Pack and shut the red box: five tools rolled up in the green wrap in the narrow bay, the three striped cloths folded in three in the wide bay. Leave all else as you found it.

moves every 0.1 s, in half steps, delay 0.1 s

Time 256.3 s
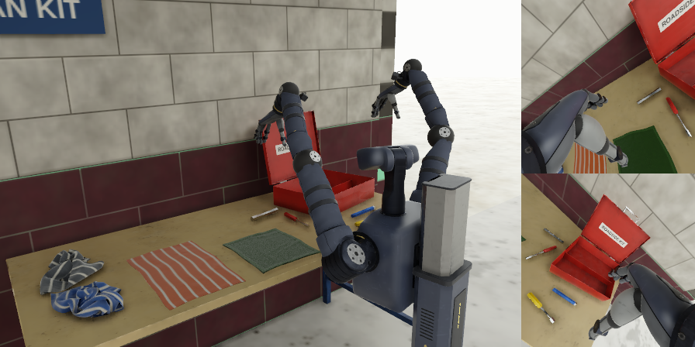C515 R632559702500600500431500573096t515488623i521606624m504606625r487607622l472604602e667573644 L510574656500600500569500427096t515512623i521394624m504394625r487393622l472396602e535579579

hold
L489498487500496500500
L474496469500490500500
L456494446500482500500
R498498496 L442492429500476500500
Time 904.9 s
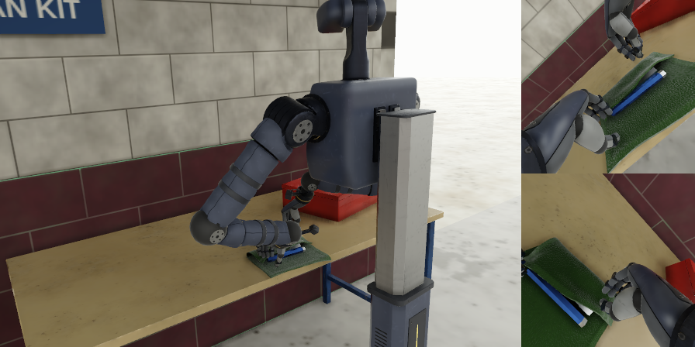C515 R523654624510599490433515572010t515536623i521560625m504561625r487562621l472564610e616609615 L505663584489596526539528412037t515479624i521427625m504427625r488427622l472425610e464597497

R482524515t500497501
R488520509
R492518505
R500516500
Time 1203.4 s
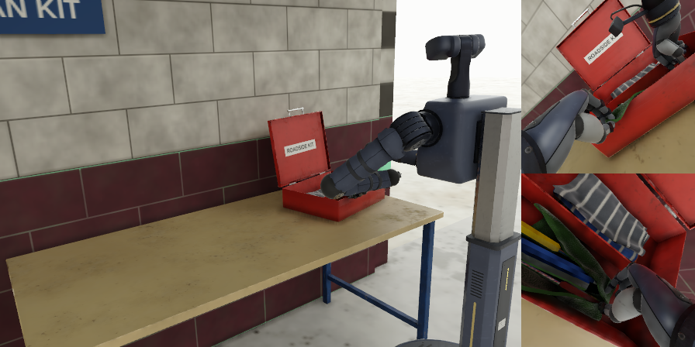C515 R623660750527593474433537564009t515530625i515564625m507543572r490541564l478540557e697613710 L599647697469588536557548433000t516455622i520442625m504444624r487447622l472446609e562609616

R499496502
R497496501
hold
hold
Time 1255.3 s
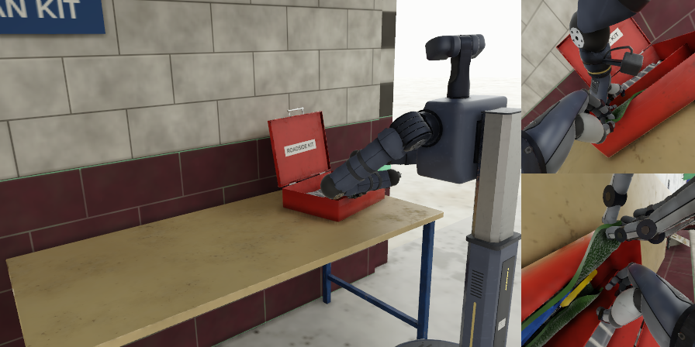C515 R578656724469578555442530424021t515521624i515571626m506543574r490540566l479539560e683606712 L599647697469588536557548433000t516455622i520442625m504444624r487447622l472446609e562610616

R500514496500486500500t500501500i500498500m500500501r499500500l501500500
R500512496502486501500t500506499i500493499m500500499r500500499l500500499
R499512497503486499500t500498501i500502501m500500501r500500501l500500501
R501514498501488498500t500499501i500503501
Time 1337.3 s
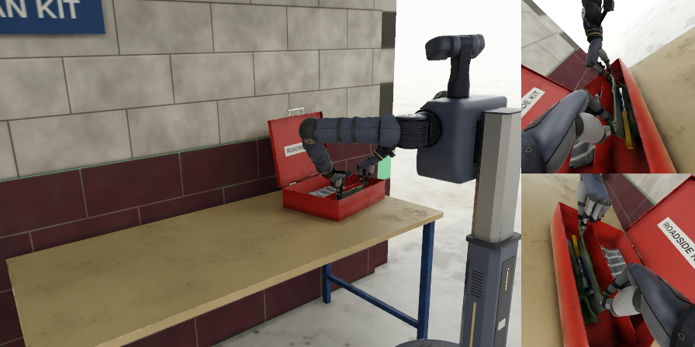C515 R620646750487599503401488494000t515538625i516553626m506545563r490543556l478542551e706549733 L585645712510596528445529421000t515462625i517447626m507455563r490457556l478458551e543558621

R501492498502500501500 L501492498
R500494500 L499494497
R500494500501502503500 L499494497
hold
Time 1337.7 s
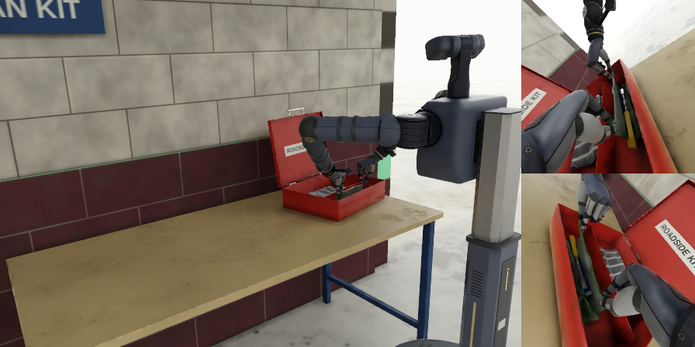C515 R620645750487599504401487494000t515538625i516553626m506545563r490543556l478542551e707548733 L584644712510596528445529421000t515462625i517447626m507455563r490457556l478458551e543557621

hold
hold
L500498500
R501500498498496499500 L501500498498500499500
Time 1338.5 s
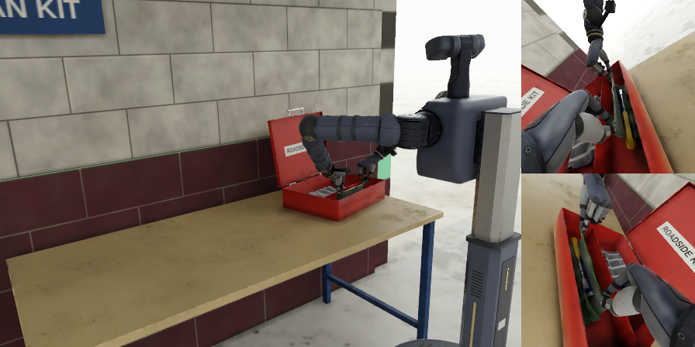C515 R621645749486599500401486490000t515538625i516553626m506545563r490543556l478542551e708550733 L585644711513596526445529421000t515462625i517447626m507455563r490457556l478458551e544556622

R505504491489486498500e499520502 L506504490497504493500
R507504492490486497500e503526502 L506506490496502495500
R509506493489486496500e499528502 L506508490494502494500
R507510492489486496500e495528501 L506510490495502492500e500512500
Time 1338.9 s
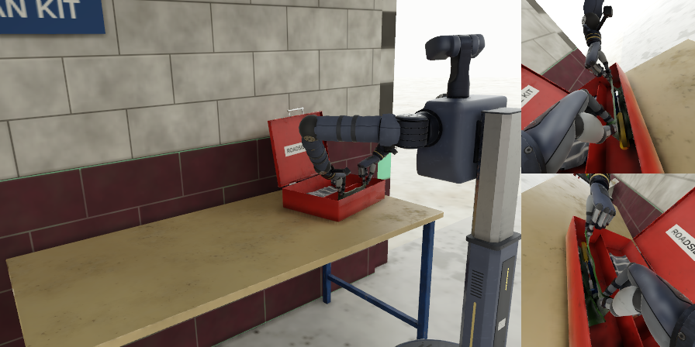C515 R622646747489599491403487480000t515538625i516553626m506545563r490543556l478542551e708554733 L587645709518596522445529421000t515462625i517447626m507455563r490457556l478458551e544557622

R504510493491484495500e496514500 L505512491495502492500e498516499
R505510491491484495500 L503514490495502492500
R504510493491484495500e485528498 L503512490495504492500
R504512493491488495500e485528498 L505512491496504495500
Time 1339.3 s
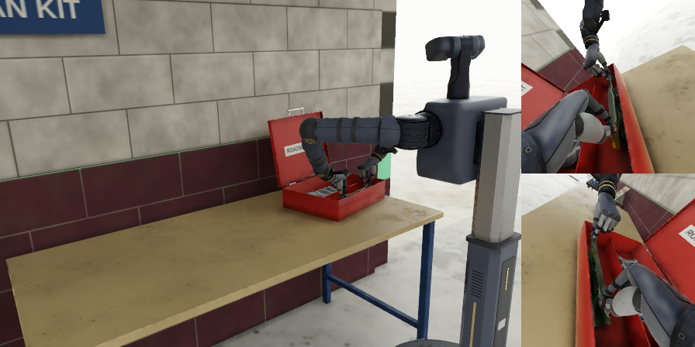C515 R624648745494598482405489470000t515538625i516553626m506545563r490543556l478542551e705559733 L588648707524595518445529421000t515462625i517447626m507455563r490457556l478458551e544559622

R502512497493492496500e483520497 L503512495497502498500
R501512498497494498500e485516498 L502514497
R500510500497494498500e486512496 L498514499499500497500
R498508499497494498500e480512498 L498512499
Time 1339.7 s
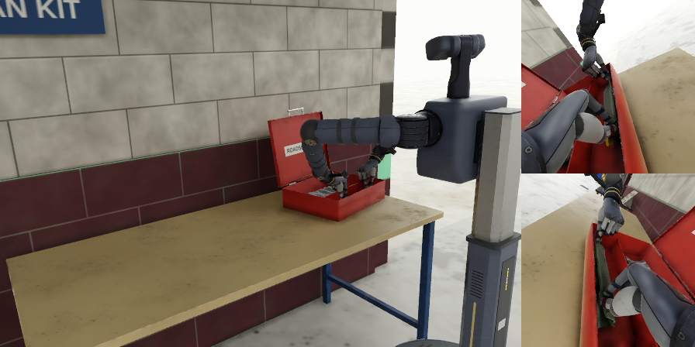C515 R624651744498597477407490464000t515538625i516553626m506545563r490543556l478542551e702564733 L589651706526595515445528422000t515462625i517447626m507455563r490457556l478458551e545561623

R499512497497494498500 L498512499
R501512498497494498500 L500514500498500499500
R500510500497494498500 L500514500
R500508500498496499500 L501510498498500499500
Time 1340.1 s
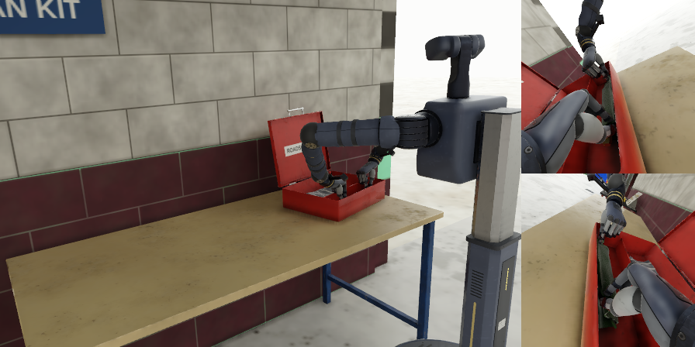C515 R624653744501597474409490460000t515538625i516553626m506545563r490543556l478542551e698567732 L588654706528595515445529421000t515462625i517447626m507455563r490457556l478458551e545564624

hold
hold
hold
R499500497 L497500498497500501500
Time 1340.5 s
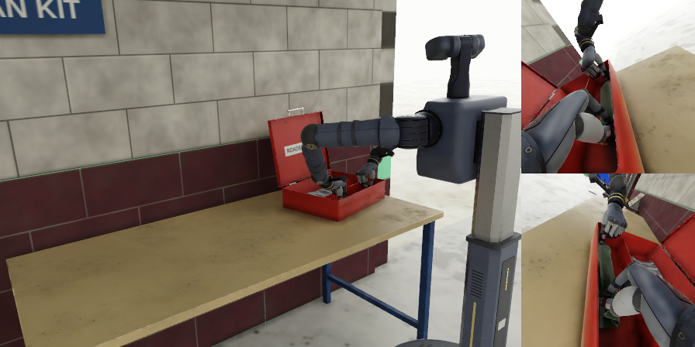C515 R624654744502596474410490458000t515538625i516553626m506545563r490543556l478542551e697568731 L589655706528595514445528421000t515462625i517447626m507455563r490457556l478458551e545565624

R496500495 L495500497495500504500
R494502494e500510500 L495500497494500506500
R494500494e502514501 L496498495492500505500
R497502493 L494500494492500505500
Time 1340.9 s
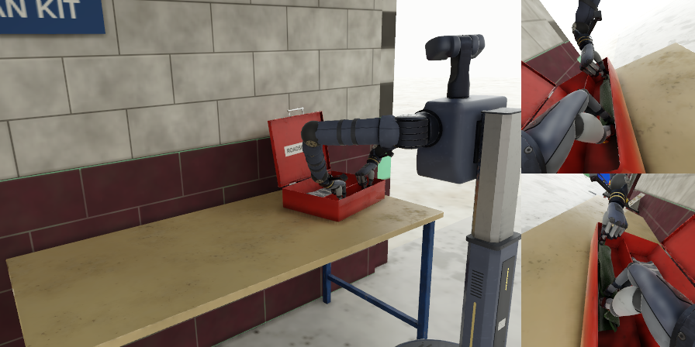C515 R623655743502596474410490458000t515538625i516553626m506545563r490543556l478542551e697569731 L587656705526596511445524420000t515462625i517447626m507455563r490457556l478458551e546562626

R495502492 L496498495495502504500
L498500496
L498500499499500502500
hold
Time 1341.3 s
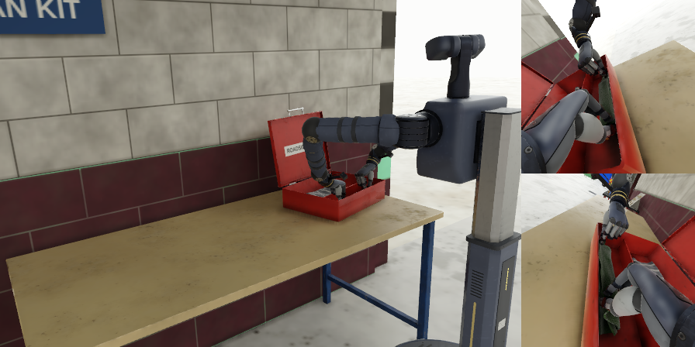C515 R622655742502596474410490458000t515538625i516553626m506545563r490543556l478542551e697570731 L587656704524597508444520420000t515462625i517447626m507455563r490457556l478458551e547559628

hold
Rt502523491
Rt501515494i503485494m500500503r500499502l500499501
Rt500500498i500504500m500499506r500499504l501498505
Rt499489499i498515500m500498509r500497507l500499505
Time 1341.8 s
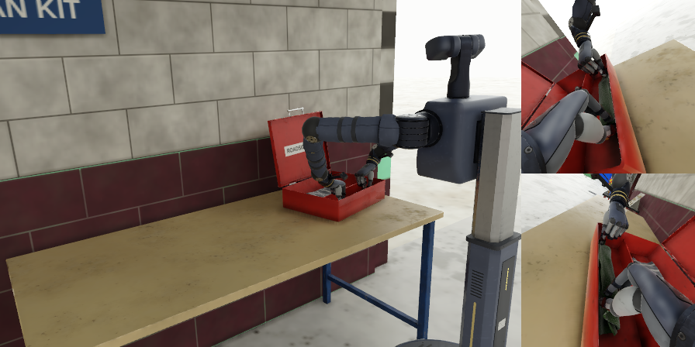C515 R622655742502596474410490458000t516538625i517554626m506545565r490542557l478541551e697570731 L587656704523597508444520420000t515462625i517447626m507455563r490457556l478458551e547559628

Rt499488500i498514499m500499508r500498507l501498507
Rm500500502
Rm500500502
Ri499500500m500500502r500500502
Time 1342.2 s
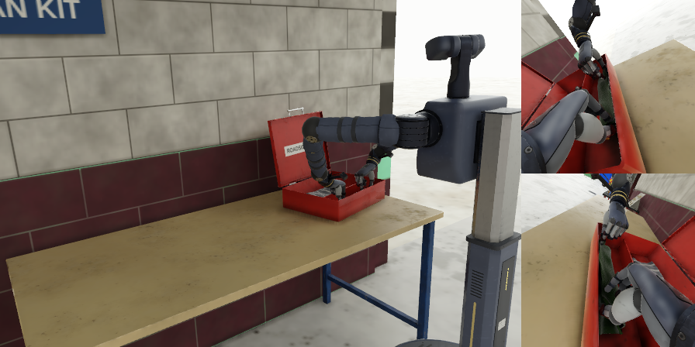C515 R622655742502596474410490458014t515527624i515568625m506543572r490540565l479539559e697570731 L587656704523597508444520420000t515462625i517447626m507455563r490457556l478458551e547559628

R500498500r500500501
R502492501i500499500
R504486505
R507482509
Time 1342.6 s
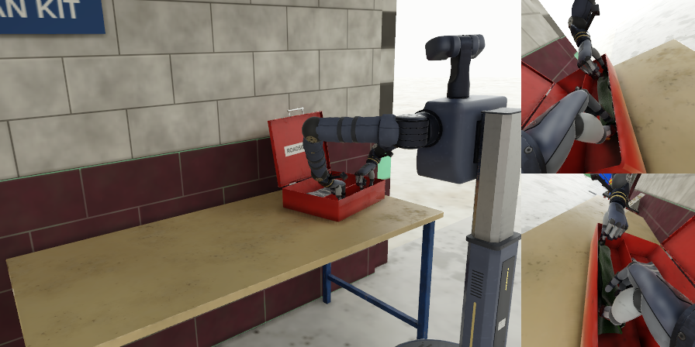C515 R622654742502596474410490458015t515526625i515568625m506543574r490540566l479539560e697569731 L587656704523597508444520420000t515462625i517447626m507455563r490457556l478458551e547559628

R507480511
R505478512503504499500
R502476513505508499500
R502476513507510500500
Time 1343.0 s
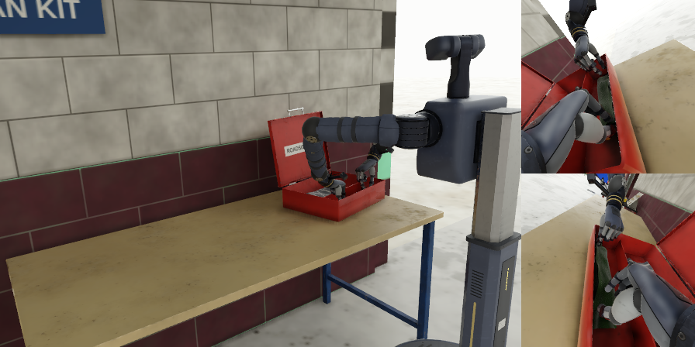C515 R624649745501597475409491460015t515526625i515567625m506543574r490540566l479539560e699566732 L587656704523597508444520420000t515462625i517447626m507455563r490457556l478458551e547559628

R501476514507510500500
R503478514507510500500
R502478513507510500500
R502480513507508500500
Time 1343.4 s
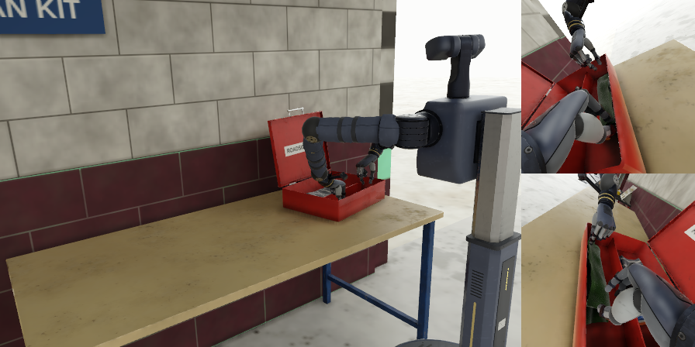C515 R624645748500598480406493466015t515526625i515567625m506543574r490540566l479539560e703561733 L587656704523597508444520420000t515462625i517447626m507455563r490457556l478458551e547559628

R501484510505508499500
R500486507504506500500
R500490504503504499500
hold
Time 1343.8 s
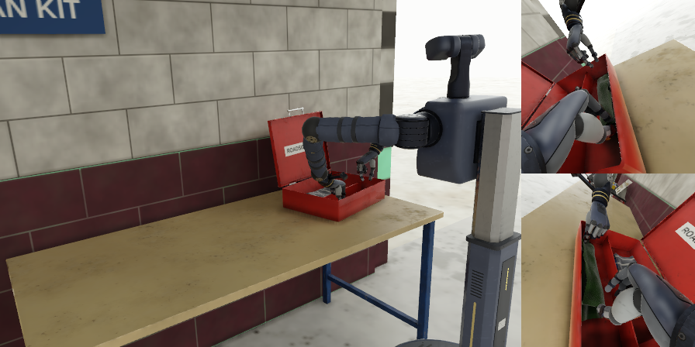C515 R624641750499599484404495471015t515526625i515567625m506543574r490540566l479539560e705557733 L587656704523597508444520420000t515462625i517447626m507455563r490457556l478458551e547559628

hold
hold
hold
hold
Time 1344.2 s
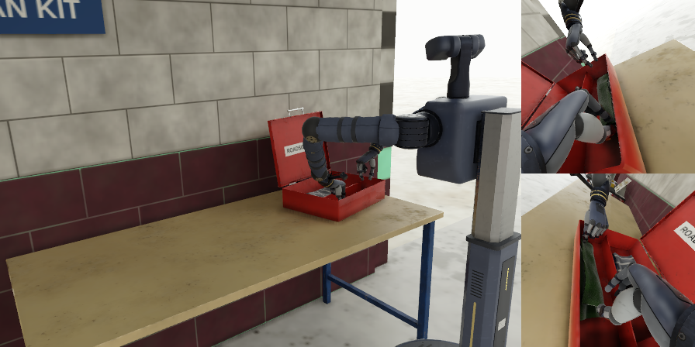C515 R624641751500599484404495472015t515526625i515567625m506543574r490540566l479539560e705556733 L587656704523597508444520420000t515462625i517447626m507455563r490457556l478458551e547559628

hold
hold
hold
R493498500501502505500
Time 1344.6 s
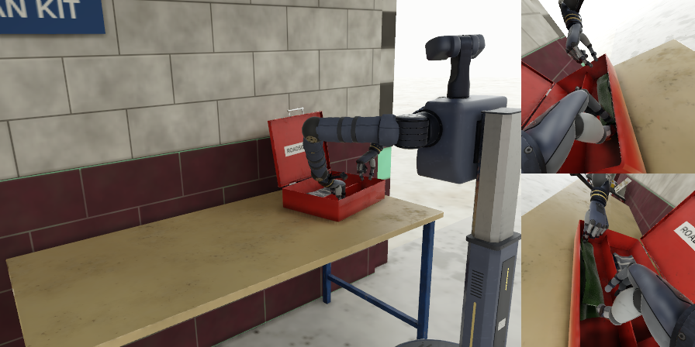C515 R624641751500599484404495472015t515526625i515567625m506543574r490540566l479539560e705556733 L587656704523597508444520420000t515462625i517447626m507455563r490457556l478458551e547559628

R483496501504504509500
R475496504505506515500e503504502
R465494505508508518500e502504501
R460492509510514522500e503508502
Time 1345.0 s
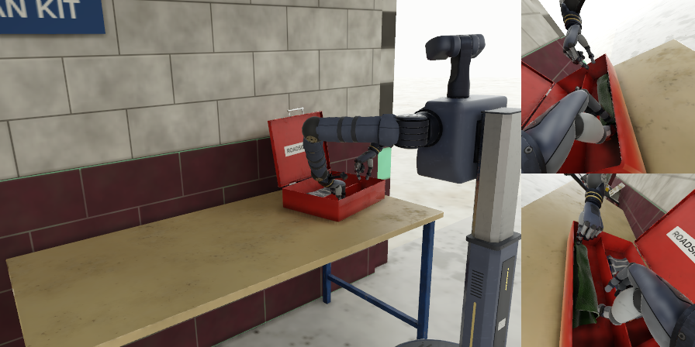C515 R619640752491599487404488475015t515526625i515567625m506543574r490540566l479539560e706557733 L587656704523597508444520420000t515462625i517447626m507455563r490457556l478458551e547559628

R455488513511518525500e509512501
R455484517512522526500e511516502
R456484523515526525500e512514500
R463482531518530525500e513520501
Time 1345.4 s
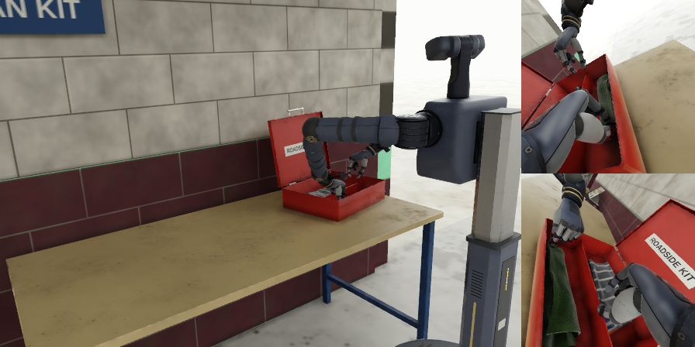C515 R609638755472596499405472487015t515526625i515567625m506543574r490540566l479539560e707559733 L587656704523597508444520420000t515462625i517447626m507455563r490457556l478458551e547559628

R470484538518534520500e514518499
R484490542517538515500e514518499
R497492545518542508500
R514500543516546500500e520522498
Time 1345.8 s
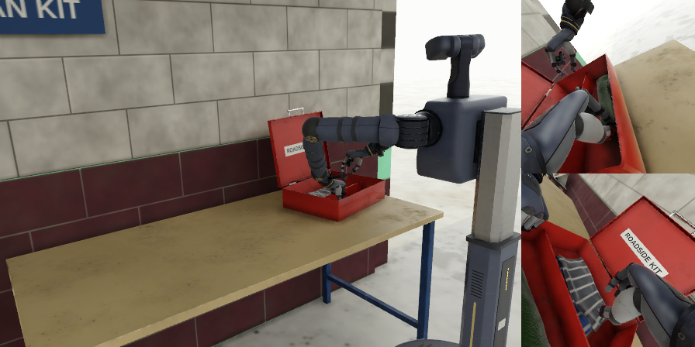C515 R603635765463591520408461508015t515526625i515567625m506543574r490540566l479539560e709562733 L587656704523597508444520420000t515462625i517447626m507455563r490457556l478458551e547559628

R529506541513546494500e520524498
R545514534509544485500e520520498
R557524525505544475500e518520497
R571526521497548473500e515514498
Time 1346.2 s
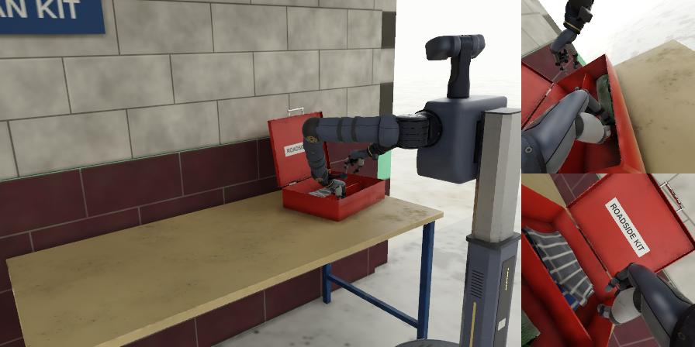C515 R611637774480590538413466535015t515526625i515567625m506543574r490540566l479539560e713567733 L587656704523597508444520420000t515462625i517447626m507455563r490457556l478458551e547559628

R584530522482558475500e508512498
R592530522470568480500
R588524513465572481500
R562510497464564483500 L501500498
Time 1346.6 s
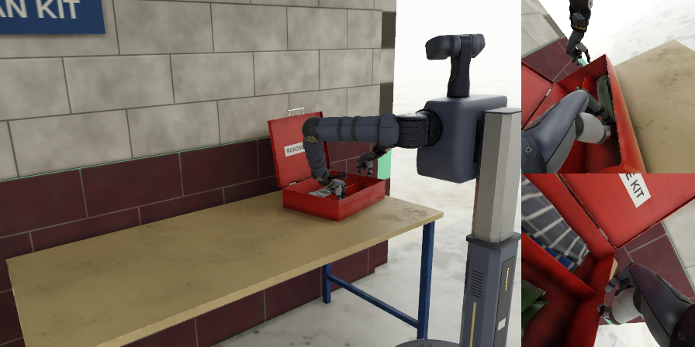C515 R631644778511596524434489574015t515526625i515567625m506543574r490540566l479539560e716569732 L587656704523597508444520420000t515462625i517447626m507455563r490457556l478458551e547559628

R517492480464550486500e462506501
R477480465462534489500e450514498
R459474455463522492500e445518495
R461474449464514495500e452514495
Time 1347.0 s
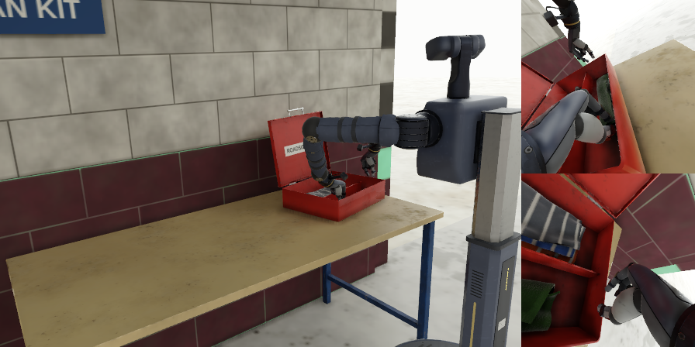C515 R633641771523597490462518591014t515526625i515567625m506543574r490540566l479539560e710570732 L587656704523597508444520420000t515462625i517447626m507455563r490457556l478458551e547559628

R470480449467510497500e461508495
R476482458472506497500e468508495
R482484468479502497500e475506495
R487490478487500499500
